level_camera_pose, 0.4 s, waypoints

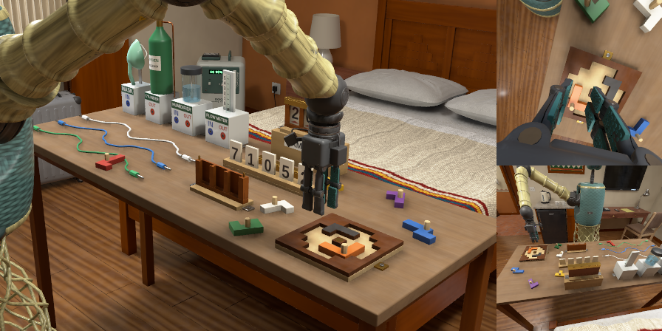R 159 539 1217, 1 100 1, 68 -1 73, 34. Camera 665, 1 36 93, 100 -1 0
R540635554501600501568499573034

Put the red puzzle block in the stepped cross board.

R511635580500600501567499575034
